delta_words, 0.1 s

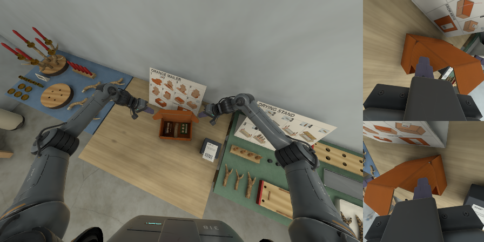R 125 725 322, -56 82 12, 80 58 -19, 0. L -197 725 348, 57 82 2, 82 -57 5, 0. Base. Camera 920, 0 93 36, 100 0 0

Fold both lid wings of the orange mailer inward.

R right 0 tipaway 0 open 1 L away 1 tipaway 0 open 1 B500500500
